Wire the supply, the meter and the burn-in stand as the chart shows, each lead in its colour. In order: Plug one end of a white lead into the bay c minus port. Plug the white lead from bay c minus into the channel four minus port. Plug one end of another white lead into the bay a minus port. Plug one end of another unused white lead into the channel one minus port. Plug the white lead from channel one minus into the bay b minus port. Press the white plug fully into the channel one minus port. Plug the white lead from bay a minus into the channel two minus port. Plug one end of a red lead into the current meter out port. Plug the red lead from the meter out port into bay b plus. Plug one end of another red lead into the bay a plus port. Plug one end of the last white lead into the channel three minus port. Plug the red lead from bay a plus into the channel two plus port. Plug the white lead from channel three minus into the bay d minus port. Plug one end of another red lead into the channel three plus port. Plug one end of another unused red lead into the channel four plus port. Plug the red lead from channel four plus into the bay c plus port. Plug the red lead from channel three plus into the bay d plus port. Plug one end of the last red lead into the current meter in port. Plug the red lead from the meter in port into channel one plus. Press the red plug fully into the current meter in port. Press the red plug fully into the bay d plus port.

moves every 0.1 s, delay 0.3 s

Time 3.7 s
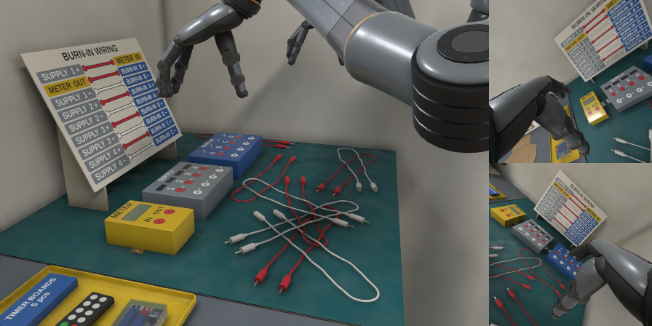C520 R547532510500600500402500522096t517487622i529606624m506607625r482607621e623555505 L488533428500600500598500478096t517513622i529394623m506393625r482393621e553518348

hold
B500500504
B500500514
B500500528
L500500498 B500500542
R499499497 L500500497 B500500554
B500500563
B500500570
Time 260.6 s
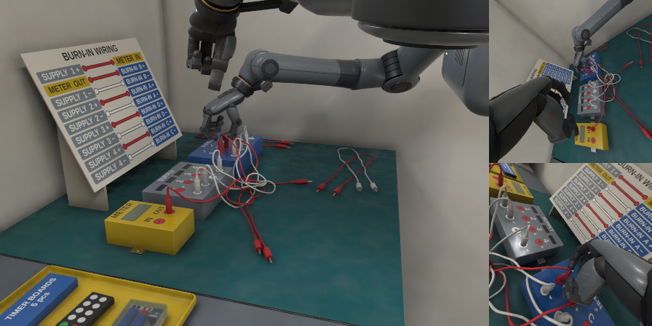C520 R488586521496600498403496477002t518533608i525559609m506544575r487540566e602542531 L490533429485599505522508403007t517470608i525437609m506456575r487460566e531494319

R500503500t501510495i499490495m500500497r500500497
R500506500r500500497
R500508500t501508497i499492496m500500497r500500497
R501511501t501506498i499493497m500500497r500500497
R501513502t501505499i500494498m500500497
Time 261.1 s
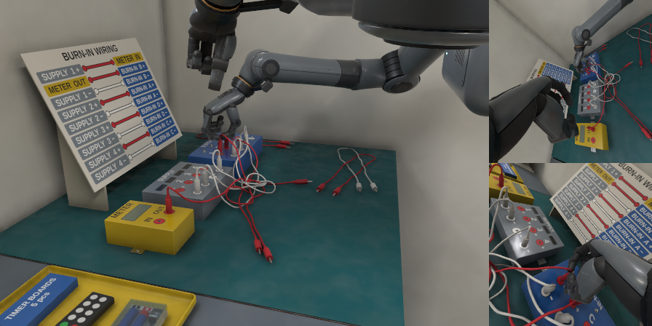C520 R488586520496600498403496477000t518538606i525555608m506544572r487540564e602542530 L491533429485599505522508403007t517470608i525437609m506456575r487460566e531494319

R501514502t501504499i500495498m500500497r500500497
R501514502t501503499i500495498m500500497
R501516501i500496498m500500497r500501497
R501518501
R501516501t501505499i500494498m500501498
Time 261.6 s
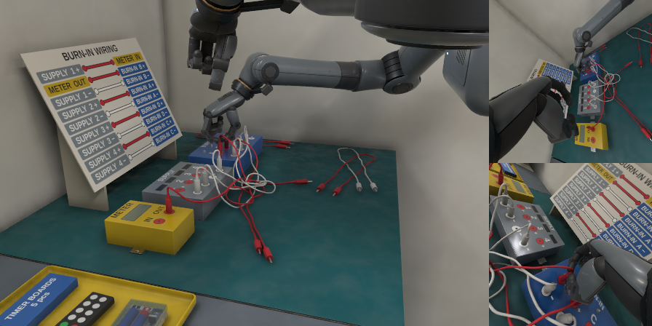C520 R488588520495600498403495477000t517537606i525556608m506544568r487540560e602542530 L491533429485599505522508403007t517470608i525437609m506456575r487460566e531494319

R502518502t501508499i499492497r500501499
R501520502t502511497i499489495
Rt502512496i499488494
Rt502513496m500500499r500501500
Rt503514495i499487493
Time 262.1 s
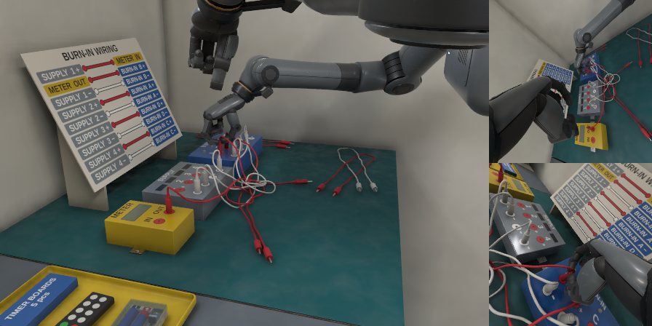C520 R488589520494600498403494476000t517536605i525555607m506545564r487542557e602543529 L491533429484599505522509403007t517470608i525437609m506456575r487460566e531494319

Rt503515495i499486493
R502519502t502511497i499489495
R502515502t501504499i500496498
R502511501t500499500i500501500
R503507501t500498500
R503503501t500497501i500502501
R502500501t500496501i500503501
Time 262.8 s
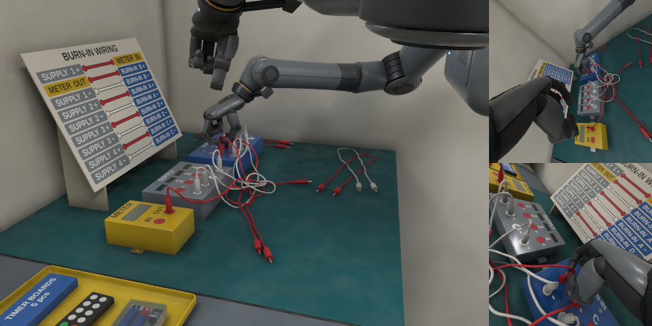C520 R488589520495600498403495476000t517536604i525556607m506545563r486543557e602543530 L491533429485599505522509403007t517470608i525437609m506456575r487460566e531494319

R501497501i500503501
R500492503t500499500
R498487504t500500501i500503501m500500502r500499501
R497480505t500499502i500503501m500500506r500499505
R497474506t500498502i500503501m500498507r500499505
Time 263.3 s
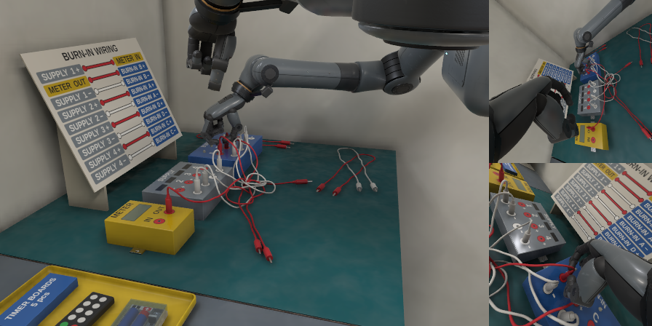C520 R489588521497600498403496477003t517533605i525559607m506545563r486543557e603542530 L490533429485599505522508403007t517470608i525437609m506456575r487460566e531494319

R497472505t500498502m500499507r500499505
R498473503t500498501i500501501m500500505r500499505
R499478502m500501504r500499504
R500486501r500499503
R500493500
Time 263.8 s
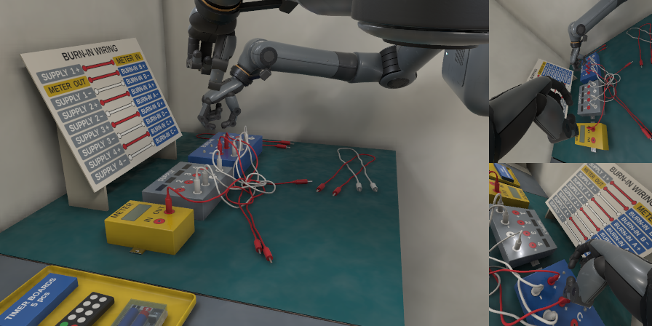C520 R487576524496600498403496477006t517531607i525563608m506543572r487541563e601538533 L490533429485599505522508403007t517470608i525437609m506456575r487460566e531494319

hold
hold
hold
hold
R498500500502500502500
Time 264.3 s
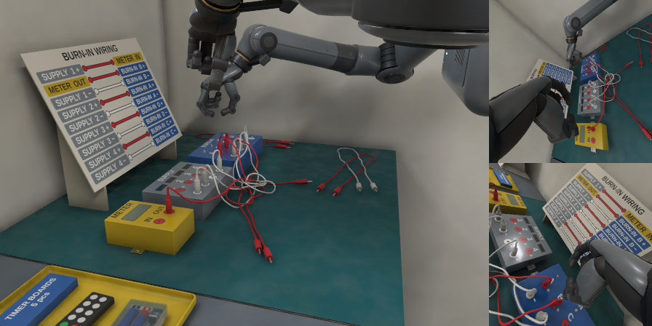C520 R487571524497600498403496477007t517530607i525563609m506544574r487540567e600536534 L490533429485599505522508403007t517470608i525437609m506456575r487460566e531494319

R494499500504499504500e500498501
R489497501506498506500e498495503
R485495502508497509500e498494504
R482494501510495511500e498493504
R479491499513493514500e497491505
R477488496515491517500e497490506
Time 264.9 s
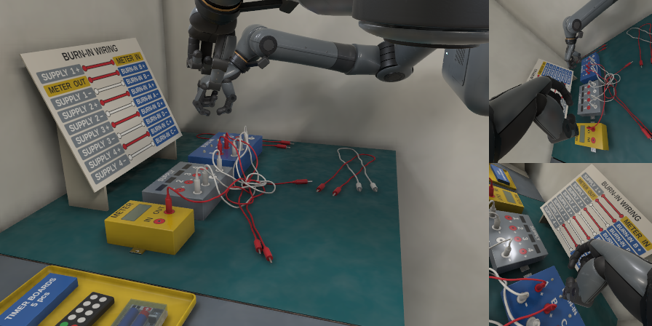C520 R482570525487599506404489473007t517530607i525563609m506544574r487540567e600535535 L490533429485599505522508403007t517470608i525437609m506456575r487460566e531494319

R477487492516489518500e498489506
R478485487517486519500e497487507
R481485480518481520500e498486508
R486486473519478521500e499485508
R493489466519474520500e500484508
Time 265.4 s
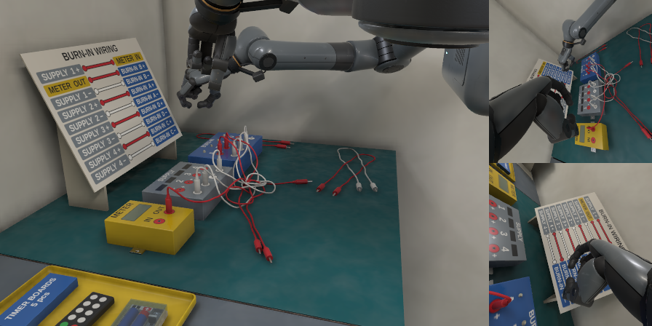C520 R469563522455585527418472450007t517530607i525563609m506544575r487540567e598529538 L490533429485599505522508403007t517470608i525437609m506456575r487460566e531494319

R503496460518470518500e500484507
R514503455517467516500e501482508
R525510453516465513500e501481508
R538519454514462510500e501481507
R551528457513460506500e502480507
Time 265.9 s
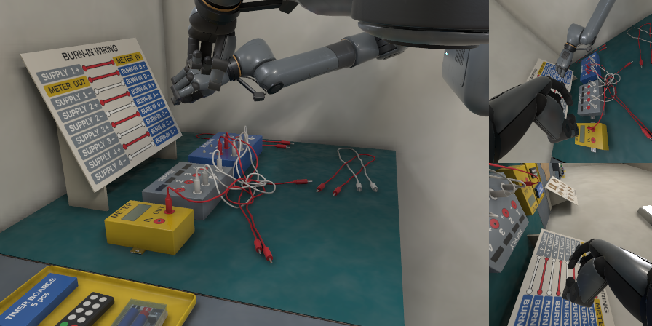C520 R467558502417554517465475410007t517530607i525563609m506544575r487540567e597520543 L490533429485599505522508403007t517470608i525437609m506456575r487460566e531494319

R562533465512460502500e504479507
R572536474510460498500
R579537484508461494500
R583536494507463491500
R583531503505466489500e504483504
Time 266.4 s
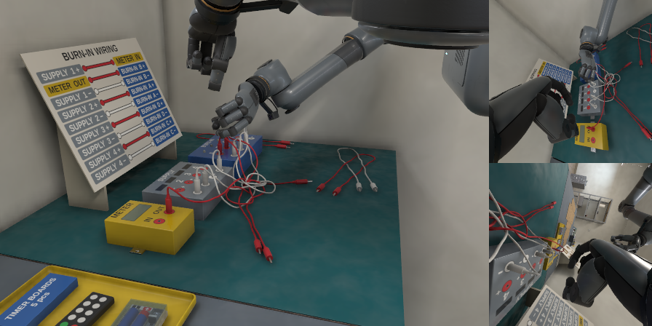C520 R497572479418547466537496407007t517530607i525563609m506544575r487540567e600510546 L490533429485599505522508403007t517470608i525437609m506456575r487460566e531494319

R582525510504469487500e503485503
R577518515503473485500e503488502
R570513518502476485500e504489502
R563508519501479486500e502492501
R553504518501483487500e503493501
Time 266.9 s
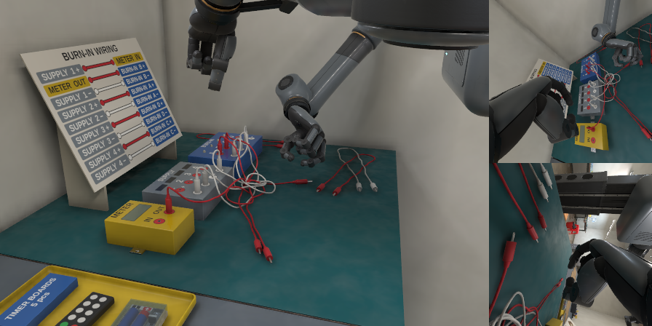C520 R543587481461563433582490444007t517530607i525563609m506544575r487540567e603502548 L490533429485599505522508403007t517470608i525437609m506456575r487460566e531494319

R542501516501487489500e503493501
R530500512500490492500e500498500
R519499508500494495500e499498500
R509500503500497497500
hold
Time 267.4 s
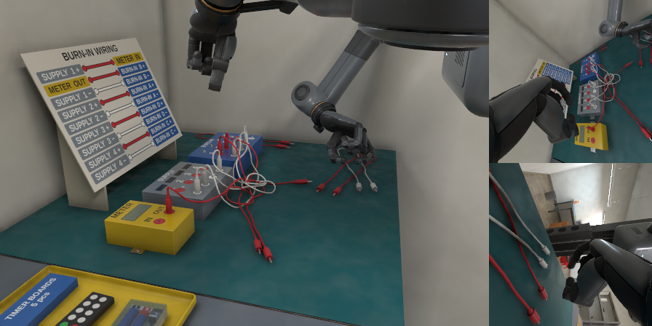C520 R571589490496568427591473469007t517530607i525563609m506544575r487540567e605498549 L490533429485599505522508403007t517470608i525437609m506456575r487460566e531494319

R499499500
hold
hold
R501514499501500504500
R503527498502499508500
R503531498502499508500
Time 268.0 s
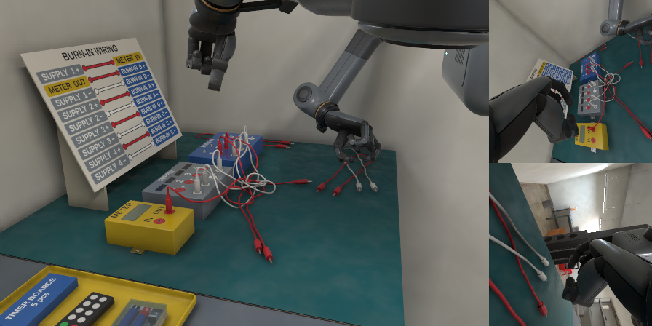C520 R574589491500569427591470472007t517530607i525563609m506544575r487540567e605497549 L490533429485599505522508403007t517470608i525437609m506456575r487460566e531494319

R500527498501499506500
R497519500501500504500
R495510500
R496506501
R498506500
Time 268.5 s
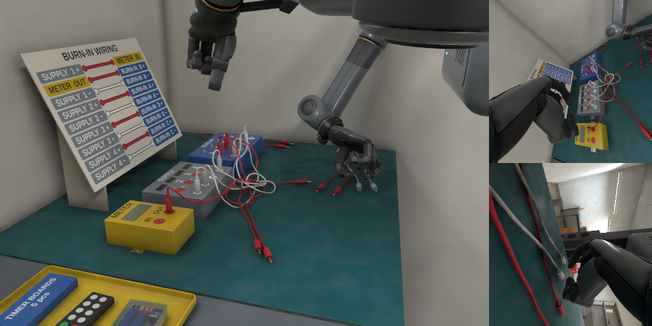C520 R574602490493569428594481473007t517530607i525563609m506544575r487540567e603504548 L490533429485599505522508403007t517470608i525437609m506456575r487460566e531494319

hold
L500500500
hold
hold
R500501500t501500501
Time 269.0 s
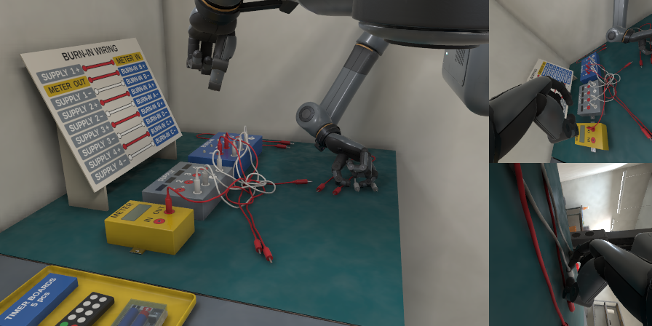C520 R573605491492570429594482472007t517530607i525563609m506544575r487540567e602506548 L490533429485599505522508403007t517470608i525437609m506456575r487460566e531494319

R500502500
R500503500
R500500500
hold
hold
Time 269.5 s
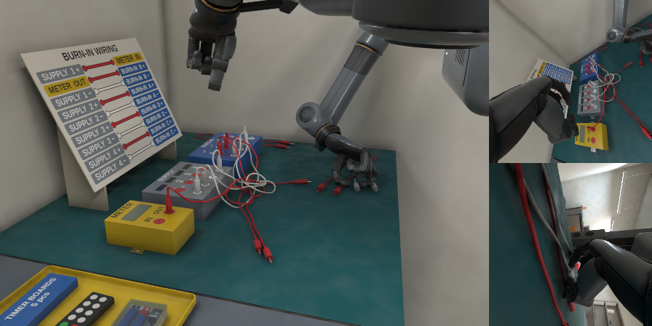C520 R573605491492570429594482472007t517530608i525563609m506544575r487540567e602506548 L490533429485599505522508403007t517470608i525437609m506456575r487460566e531494319

hold
hold
hold
R500503500t500503500i499496500
R500504500t500504500i499495500
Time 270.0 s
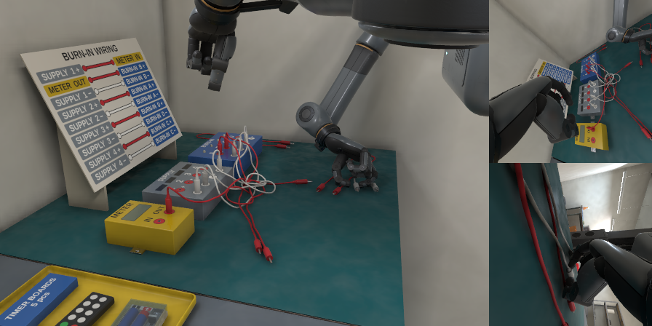C520 R572605491492570429594482472007t517530608i525563609m506544575r487540567e602506548 L490533429485599505522508403007t517470608i525437609m506456575r487460566e531494319

R500504500
Rt501504499i500495500
Ri500495500
Rt501503499
R498499501t500503500i499495500
R498493501t500503500i500500501
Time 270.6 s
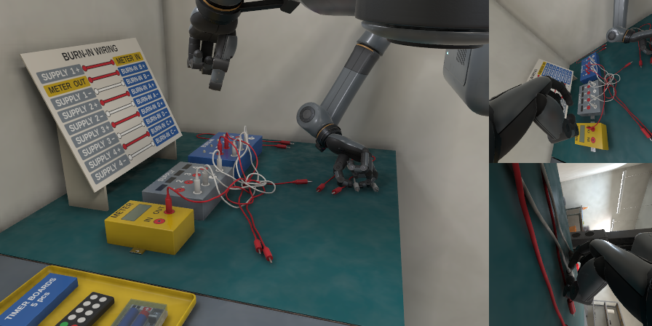C520 R573605490492570429594482472002t517533608i525560609m506544575r487540567e602506548 L491533429485599505522508403007t517470608i525437609m506456575r487460566e531494319

R499488500t501502499i500498499
R500486500t501507497i499493496m500500497r500500498
R501490499r500500497
Rt501506497m500500497r500500497
Rm500500497r500500497
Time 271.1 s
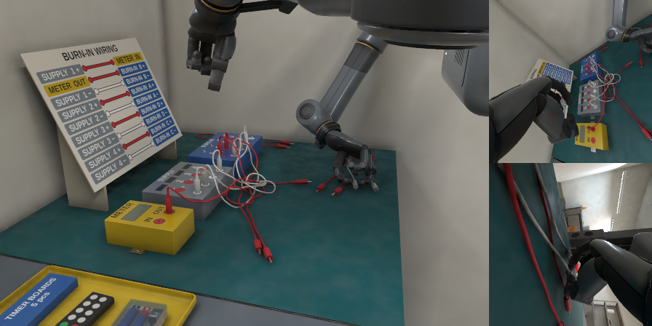C520 R572602491492570429594482472000t517536608i525558609m506544574r487540567e604503548 L490533430485599505522508403007t517470608i525437609m506456575r487460566e531494319

Rm500500497r500500497
Rt502508496i500492495m500500497r500500497
R499497500t502509495i499490494m500500497r500500497
R498493499500501499500t502510495m500500497r500500497
R494490499502504497500i499489494m500500497
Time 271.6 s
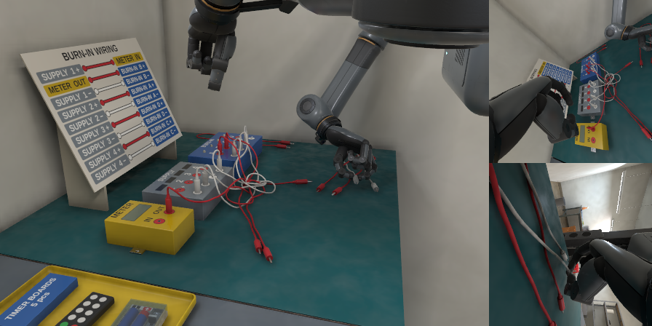C520 R572600491492570429594482472000t517536607i525558609m506544569r487540562e604502549 L490533429485599505522508403007t517470608i525437609m506456575r487460566e531494319

R489487498504508495500m500500497r500501498
R483486498505511492500
R480487497506513490500
R478488496506514490500m500501499r500501499
R478488496506514490500
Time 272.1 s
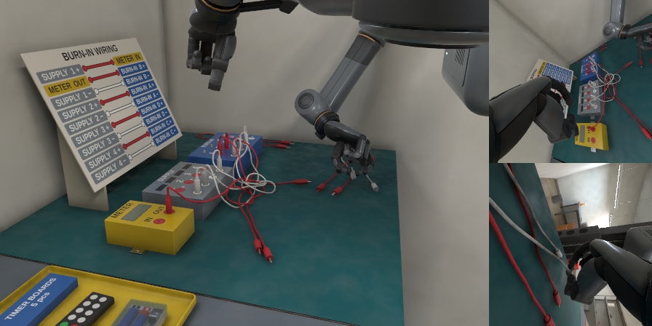C520 R569596490490573432591478464000t516536607i525558610m506544564r487541558e605500549 L490533429485599505522508403007t517470608i525437609m506456575r487460566e531494319

R478488496506514489500
R479488497506515488500
R478489497506515489500
R479489497505514489500
R478489497505514489500
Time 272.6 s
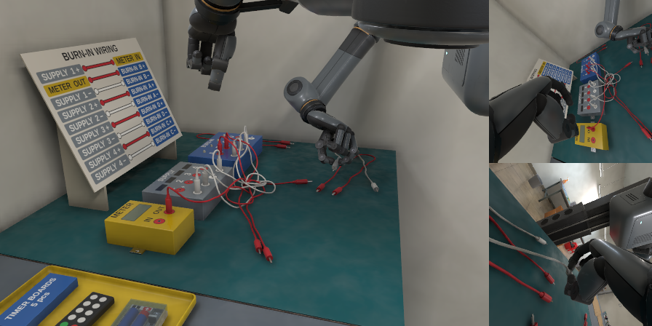C520 R557590489491583445572468439000t516536607i525558610m506545563r487542557e602498549 L490533429485599505522508403007t517470608i525437609m506456575r487460566e531494319

R479489497504514488500
R479490497504515488500e490495498
R479491497504515489500
R479491497504515489500
R480492497503514488500
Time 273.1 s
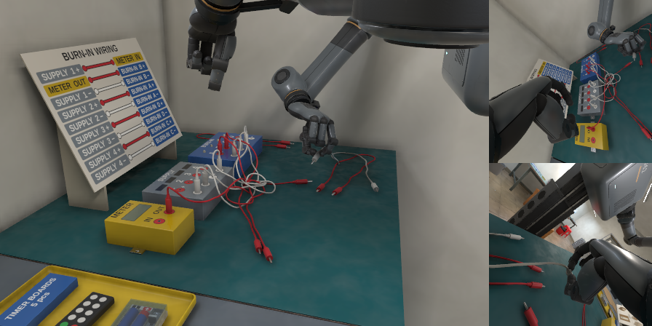C520 R545584488497590456545462419000t516536607i525558610m506545563r487542557e597496548 L490533429485599505522508403007t517470608i525437609m506456575r487460566e531493319

R479491498503514488500
R480492498503514488500
R480493497503515488500
R480493497503515489500
R479494498502515489500
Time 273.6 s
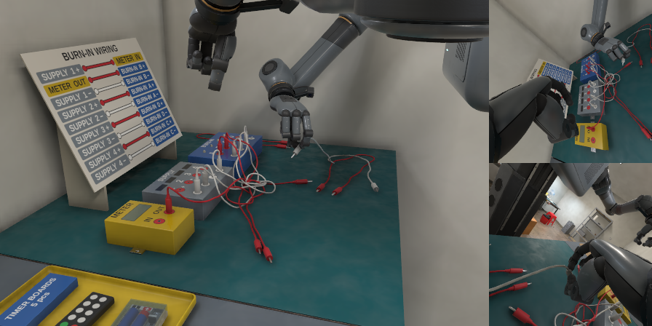C520 R534580486506593463513462408000t516536607i525558610m506545563r487542557e592495547 L490533429485599505522508403007t517470608i525437609m506456575r487460566e531493319

R479494498502515488500
R479495498502515488500
R479495498502515489500
R480496497501515489500
R480496498501515489500
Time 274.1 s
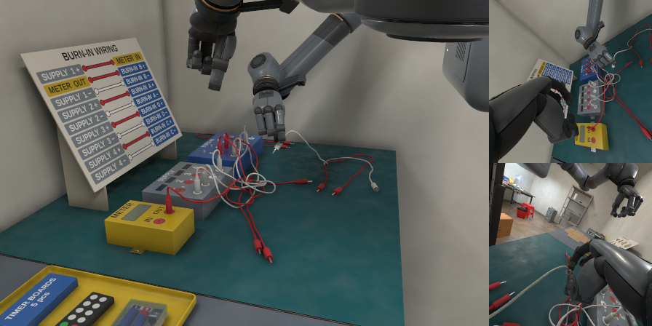C520 R523577485518592465479468407000t516536607i525558610m506545563r487542557e587494545 L490533429485599505522508403007t517470608i525437609m506456575r487460566e531493319

R479496498500515489500
R479497498500515489500
R479498499500515489500
R480498499500516489500
R479498499500516489500
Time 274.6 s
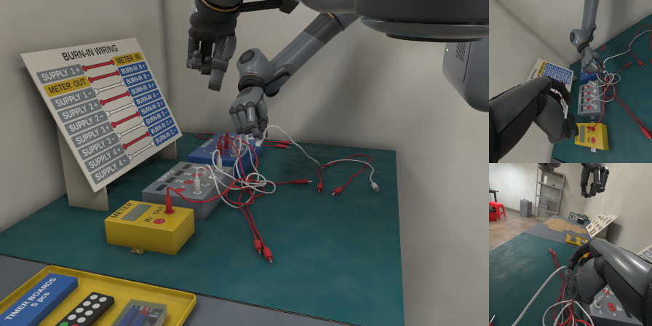C520 R512575484527588460448479417000t516536607i525558610m506545563r487542557e582493543 L490533429485599505522508403007t517470608i525437609m506456575r487460566e531493319

R479498498500516490500
R479498498499516490500e489495495
R480498499499516490500
R479498500499516490500
R479498499498516491500
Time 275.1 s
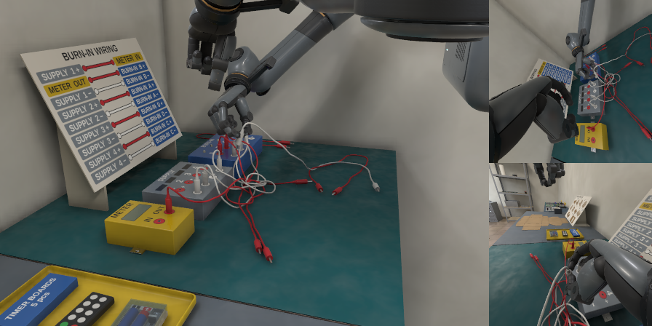C520 R501574483532582452423493437000t516536607i525558610m506545563r487542557e576492540 L490533429485599505522508403007t517470608i525437609m506456575r487460566e531494319

R480500499498516491500
R481502500498515491500
R484507500498513493500t504510496i499489493r500501500
R489513500499509495500
R494518500500505498500
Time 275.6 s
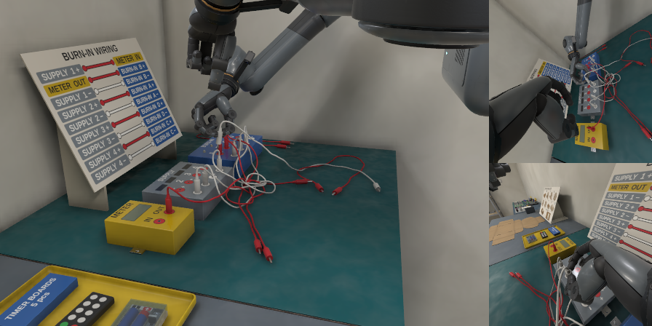C520 R490573482530575441408507462000t516536607i525558610m506545563r487542557e571491537 L490533429485599505522508403007t517470608i525437609m506456575r487460566e531494319

R497520500
R500517500500501500500
R500510500
R500505500
hold
